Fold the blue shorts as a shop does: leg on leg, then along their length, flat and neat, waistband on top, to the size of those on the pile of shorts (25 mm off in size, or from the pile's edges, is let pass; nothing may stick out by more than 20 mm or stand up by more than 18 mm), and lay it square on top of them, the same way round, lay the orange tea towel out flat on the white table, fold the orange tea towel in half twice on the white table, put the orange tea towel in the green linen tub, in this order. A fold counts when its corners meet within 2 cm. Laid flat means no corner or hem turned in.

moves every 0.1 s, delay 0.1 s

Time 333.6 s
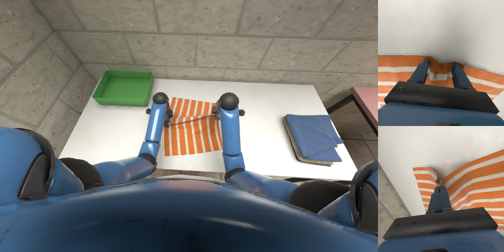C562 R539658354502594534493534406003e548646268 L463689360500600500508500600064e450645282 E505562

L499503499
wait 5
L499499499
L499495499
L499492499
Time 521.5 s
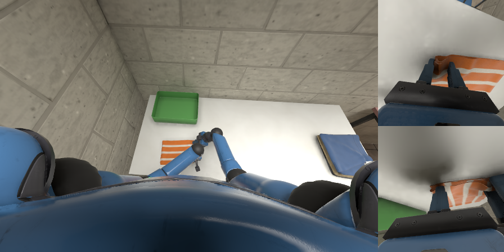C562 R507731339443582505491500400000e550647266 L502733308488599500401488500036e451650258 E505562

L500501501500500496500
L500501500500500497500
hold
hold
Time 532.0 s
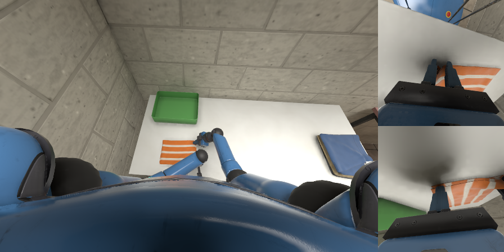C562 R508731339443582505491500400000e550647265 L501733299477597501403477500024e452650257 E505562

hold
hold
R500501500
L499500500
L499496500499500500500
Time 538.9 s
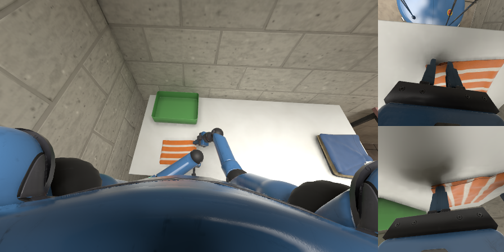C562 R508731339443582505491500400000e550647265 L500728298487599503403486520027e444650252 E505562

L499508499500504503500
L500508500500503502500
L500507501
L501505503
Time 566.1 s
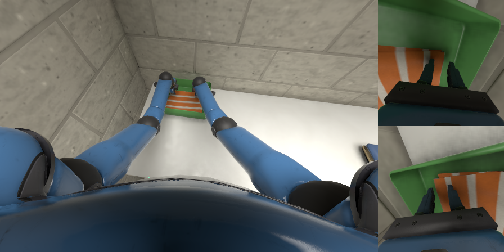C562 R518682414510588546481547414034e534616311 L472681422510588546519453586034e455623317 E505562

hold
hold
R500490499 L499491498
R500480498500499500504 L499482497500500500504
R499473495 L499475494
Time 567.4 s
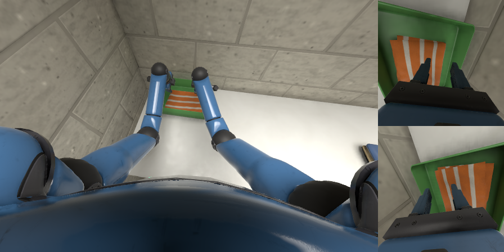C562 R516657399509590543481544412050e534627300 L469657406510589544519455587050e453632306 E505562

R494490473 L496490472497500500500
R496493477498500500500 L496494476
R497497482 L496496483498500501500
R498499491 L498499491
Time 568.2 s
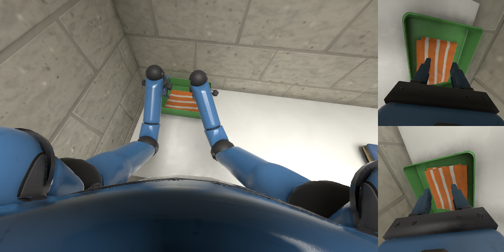C562 R513652384509591540482541411050e533632293 L466652392508592539519460589050e452637299 E505562

R503501504501500499500 L508501504501501498500
R506503509501500498483 L515502509501501496483
R509505514502501497500 L523504514501501494500
R510506517503501497489 L527506517502502493476
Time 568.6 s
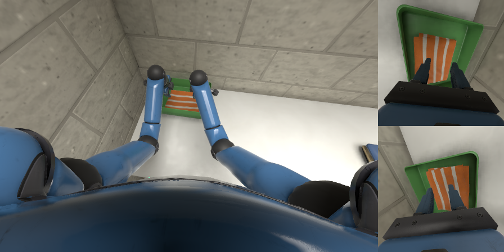C562 R514653386510591540482542411033e534632294 L470653394512591540519458589046e453636301 E505562

R510508518503500497500 L528508517502502492500
R510509518502500496493 L527509517502502492493
R510509517502501496500 L526509517503503493500
R510510517503502497495 L525511517502503493495
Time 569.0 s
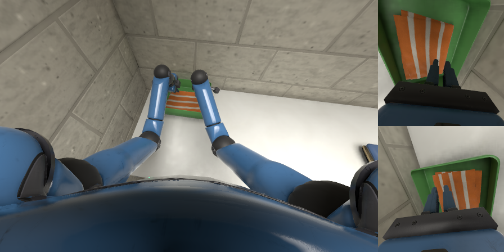C562 R519657394515589543484546412015e534630297 L482656402523588542516454588015e455633304 E505562

R510512518503502497500 L525512518502503492500
R509514518502501496500 L525514518502504492497
R509515517502501496500 L524515518502504492500
R509517517503502497491 L523517517502504493495
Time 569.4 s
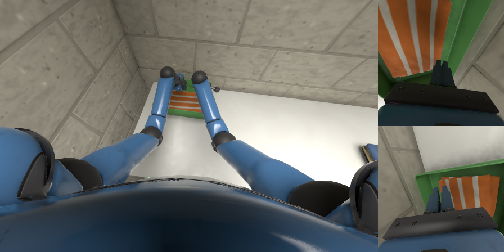C562 R523662402521586546484549414009e534627300 L493662410535584542515450585004e457630308 E505562

R508519515503502498500 L520518516502504494500
R507519513502501498500 L518520515501503495500
R506521511 L514521513501502497500
R504521509 L510520511
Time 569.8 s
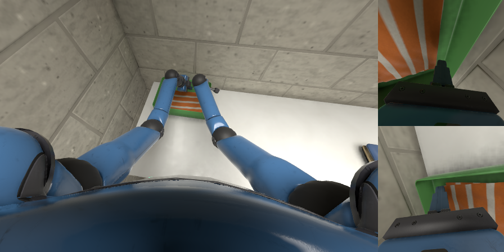C562 R527671409526584548484553416000e534624304 L502671417545579541515448584000e459624314 E505562

R503519506 L507517508
R502513504 L505513505
R501507501 L502507502
hold
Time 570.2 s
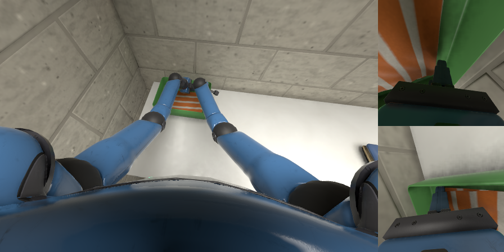C562 R528679412526584548484553417000e534620307 L506678421546579541515447583000e461618319 E505562

hold
hold
R500500500 L500500500
R501502500 L500502501
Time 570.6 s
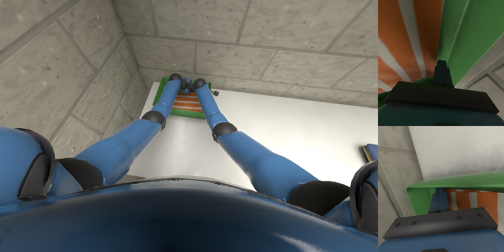C562 R528679412526584548484553417000e535621307 L506679421546579542515447583000e461618320 E505562

R502503500500500499500 L501504502500499499500
R503504499 L501504502
R502504500 L500504501
R501505500 L500505500
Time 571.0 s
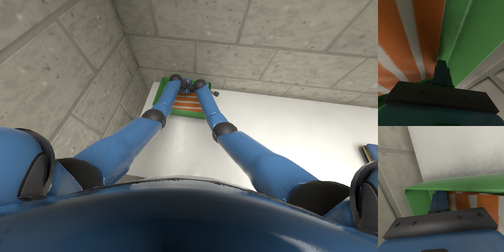C562 R529681412527583548485553417000e535620307 L507681422546578542514447583000e461617321 E505562

R500505500 L500506500
R500505499 L500505500
R500505500 L500505500
hold
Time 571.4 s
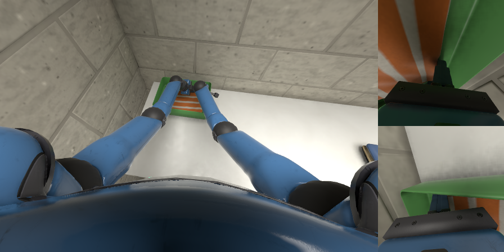C562 R529684412527583548485553417000e535620308 L506683422546578542514447583000e462615322 E505562

R500500500
L500500499
hold
hold
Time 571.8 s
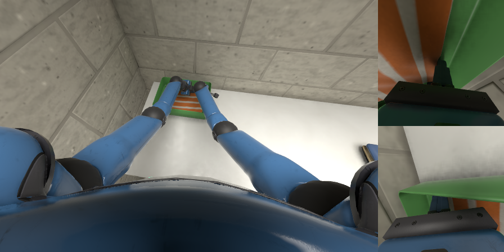C562 R529684412527583548485553417000e535620308 L506684422546578542514447583000e462615322 E505562

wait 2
R500500500 L500500500
R500501500 L500501500
R500501500 L500502500
R500501499
R500501499 L500502499
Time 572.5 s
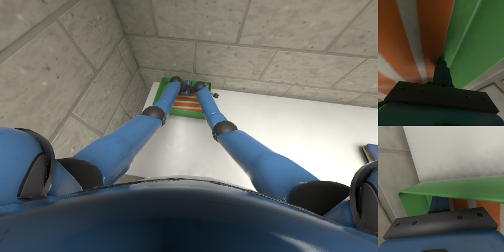C562 R529685412527583548485553417000e534619308 L506685422546578542514447583000e462614323 E505562

hold
L500503499
R500502500 L500504500
hold
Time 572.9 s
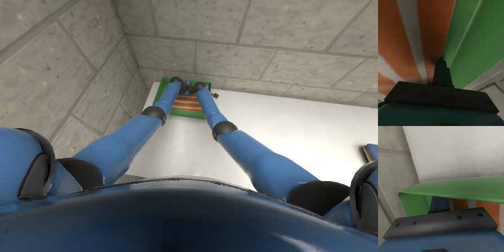C562 R529685412527583549485553417000e535620308 L507685422546578542514446583000e462614323 E505562

R500501501
R500501502
R501501503
R501501503
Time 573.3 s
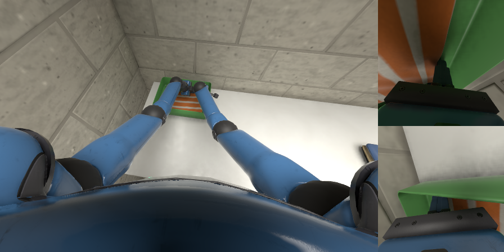C562 R529685413527583548485553417000e534619309 L507685422546578542514446583000e462613324 E505562

R501501504
R501501504
R501501504
R501501504 L500503499
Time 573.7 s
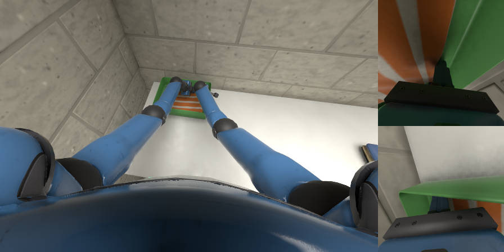C562 R530685414527583548485553417000e534617311 L507685422546578542514446583000e462613324 E505562

R501502504
R500502503
R500501503
R501501503
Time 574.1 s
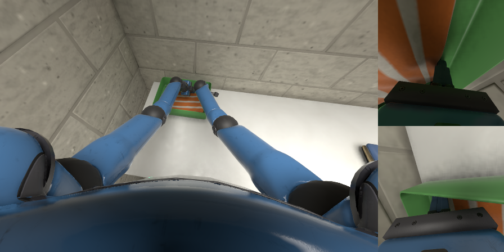C562 R530685415527583549485553417000e534615312 L507685422546578543514446583000e462614324 E505562

R501502503
hold
hold
R500494500 L499495499499500501500
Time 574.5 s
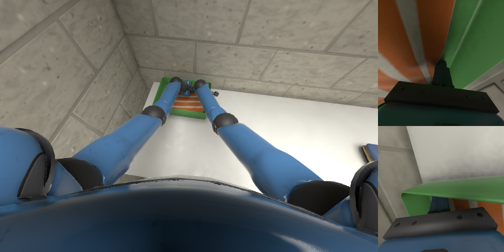C562 R530685416527583548485553417000e534613314 L507685422546578543514446583000e462614324 E505562

R499487500499499500500 L499488499
R498481499499499501500 L497480499499500502500
R497477496499499501500 L494476497498499504500
R495477492498499502500 L487477493498497506500
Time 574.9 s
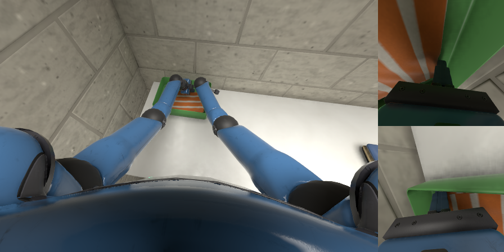C562 R530680415526584548485552416000e534616311 L506680421545579541515448584000e461617320 E505562

R494480489497499502500 L482480490498496507500
R494483488497499502500 L479484489498496507500
R494487488497499502500 L477486490498496507500
R494488488498499502500 L477489489498496507500
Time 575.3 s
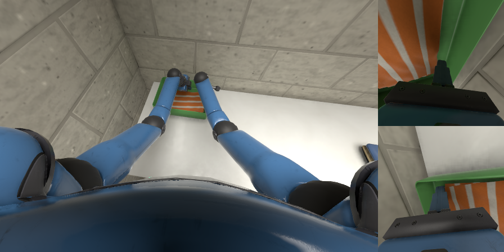C562 R527671412522586545485549414000e535620308 L499671418534584541516452586000e460623316 E505562

R494489487498499503500 L478490488498497507500
R494490486498499503500 L477491488499497506500
R494492485498499503500 L476491488499497506500
R494494486498499502500 L477494487498498506500
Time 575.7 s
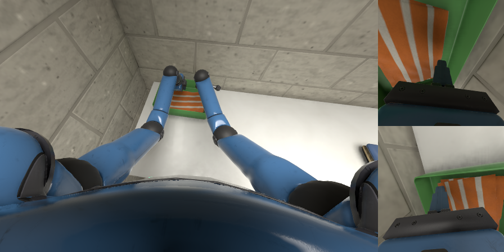C562 R524666406518589543485545412000e535624304 L488666413523588541516455588000e458627311 E505562

R494496487498499502500 L479496489498498505500
R495498490 L482498491499498504500
R497498493499500501500 L487498493
R499499496499500501500 L493500496499500501500
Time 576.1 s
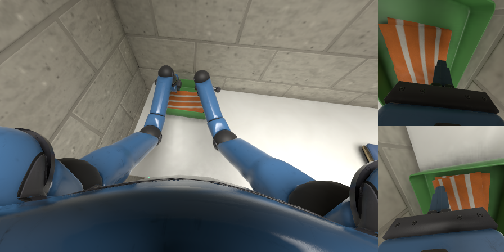C562 R522664400515590541485543411000e535627301 L479664408515590540516458589000e456630308 E505562

R500500498 L498500499499500501500
hold
hold
R500499501 L501498500500495498510
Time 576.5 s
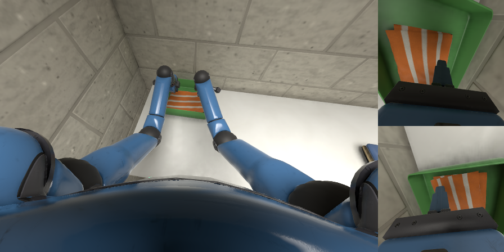C562 R522664399514591540484542411000e536627300 L477664407514591539516459590000e455631308 E505562

L502495500500490496512
R501499502501500499500 L503494500500487495500
R502499503502500499500 L503494501500484495520
R502499503502501499500 L503494502500482494500
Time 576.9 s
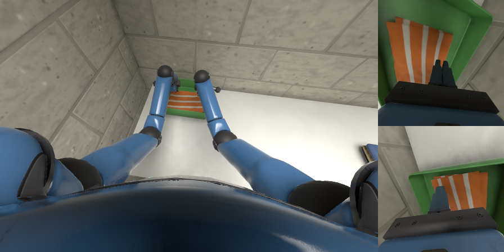C562 R522664400515590541484543411000e536627301 L478663407513590541502459591012e456631307 E505562

R503499503502501499500 L503494503500482494508
R502499504 L504495503499483494500
R502499504501500499500 L504497502499483493507
R502499504502500499500 L504498502500483493500
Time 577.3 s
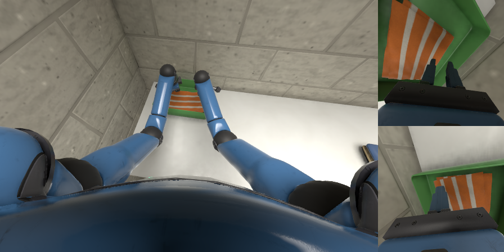C562 R523664401516589543484545412000e536627301 L479660408510590543474460588028e457630308 E505562

R502500503502501499500 L503499503500483493508
R503500504502501499500 L503500504500483492500
R503500505502501499500 L504500505500484492507
R504502505502501498500 L505501506500484491500
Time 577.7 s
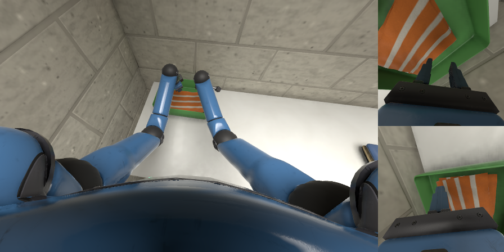C562 R524663403518587545484548414000e535627301 L481660410508589545447465578043e458630308 E505562

R504502505 L505501506500484491507
R503502506502500498500 L505502506500484491500
R504502506502501498500 L506502508500484491508
R503503506502501499500 L506504508500484491500
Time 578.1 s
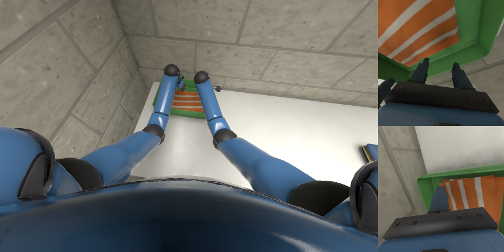C562 R526665406521586547485550415000e535626302 L483661412509588548426474561057e459629309 E505562

R504503506502501499500 L506504508500484491508
R504503506502501498500 L506504508500484492500
R505504506502501498500 L507505509501483493508
R505505507502500498500 L509508509501483494500
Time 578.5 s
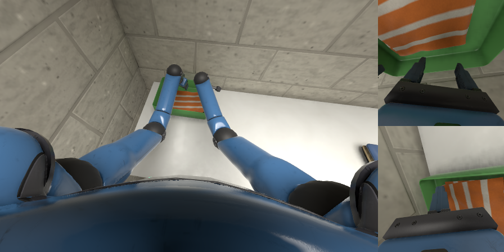C562 R527666408523584549485553417000e535625303 L486663416508587549410485541073e461627311 E505562

R505506508502500498500 L511511509501483494508
R504507508502501498500 L510513510501483493500
R504508508502501498500 L507516510501484494500
R503509507 L504518509501489496500
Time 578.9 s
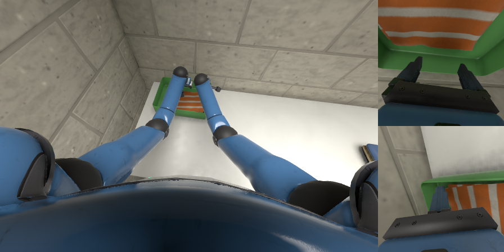C562 R529669412526582551485556418000e535623305 L490668421503585552401495515089e464623314 E505562

R502510506 L502521506501494498500
R501508505 L501519505
R500506504 L501517503
R500504502 L500509502
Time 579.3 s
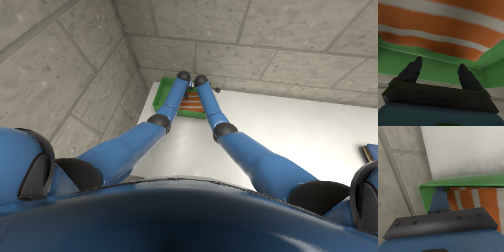C562 R530673415527581552486557419000e535621307 L491677424500585553400498503089e466619317 E505562

hold
hold
hold
R500500499 L500500499
R500502499500501500500 L500502499
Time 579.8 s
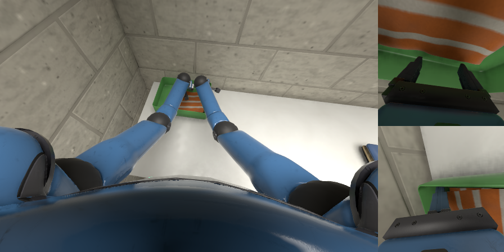C562 R530674416527581552486557419000e535620308 L492679424500585553400498504089e467618318 E505562

R500505500 L500503500
R500505500 L500503500
R500505500 L500502500
R500505499501500500500 L500503499
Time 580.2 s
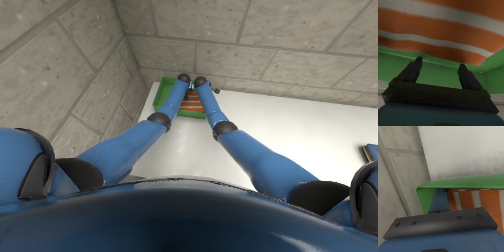C562 R530676415528581552485557419000e535620308 L492680424500585553400498504089e467618318 E505562

R499504499 L500503499
R499505499 L500503499
R500505500 L499503499
R500505500 L499503499
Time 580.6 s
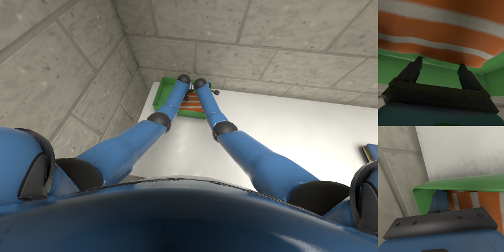C562 R530678415528581552485557420000e535620308 L491682424500585553400498504089e467618318 E505562

R500505500 L500503499
R500505499 L500503500500500499500
R500505499 L500502500
R500505499 L500502499
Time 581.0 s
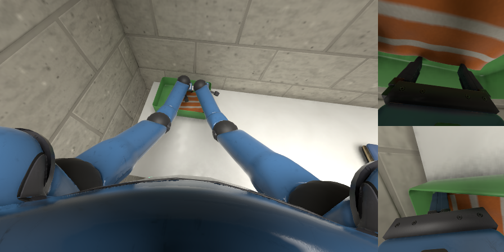C562 R530681415528581552485557420000e535619308 L491683424501585553400499504089e467618318 E505562

R499504500 L500503499
hold
R500501500
hold
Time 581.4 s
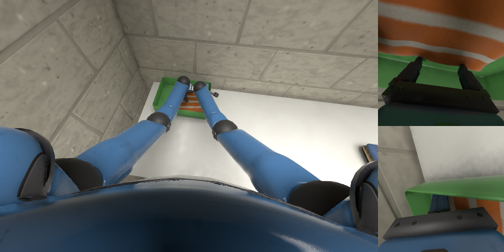C562 R530683415528580552485558420000e534619309 L491684424501585553400499504089e467618318 E505562

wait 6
L500503500
hold
L500502499
hold
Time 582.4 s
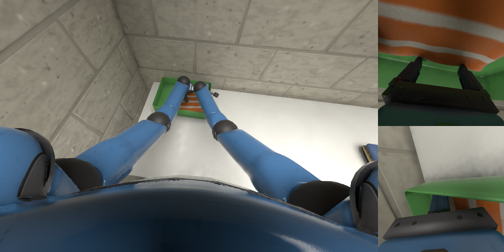C562 R530683415528580552485558420000e534619309 L491684424501585553400498504089e467618319 E505562

L500503500
hold
hold
hold
hold
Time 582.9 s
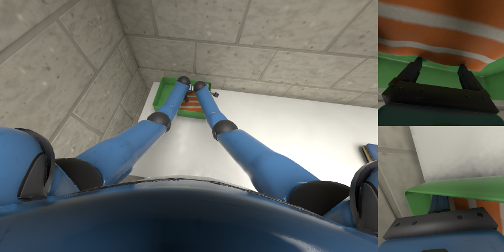C562 R530683415528580552485558420000e534619309 L491684424501585553400498504089e467618319 E505562

R500501501
R500503501
R500504501
R500504501
hold
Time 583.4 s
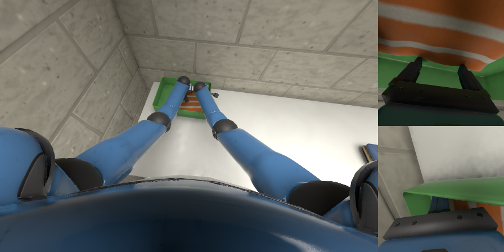C562 R530684415528580552485558420000e534618310 L491684424501585553400498504089e467618318 E505562

R500500502
R500500503
R501500504
R501500505
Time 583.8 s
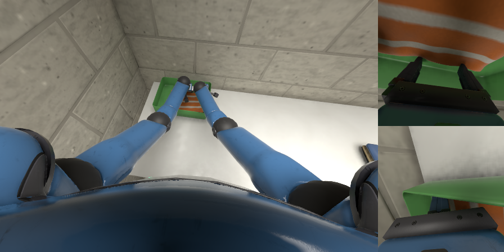C562 R530684416528580553485558420000e534617311 L491684424501585553400498504089e467618319 E505562

R501500505
R500500504
R500501503
R500500502
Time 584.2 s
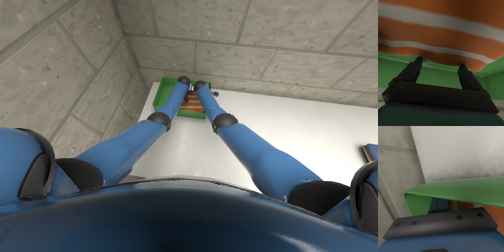C562 R531684418528580552485558420000e534613314 L491684424501585553400498504089e467618318 E505562

hold
hold
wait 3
R500500501
hold
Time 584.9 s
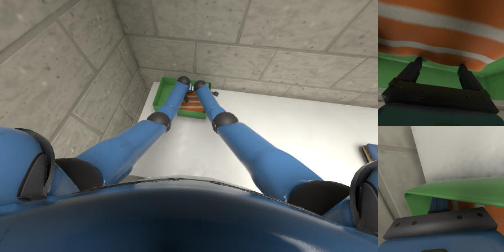C562 R531684418528580552485558420000e534612314 L491684424501585553400498504089e467618318 E505562

hold
hold
R500498500
R500496500
R500496499
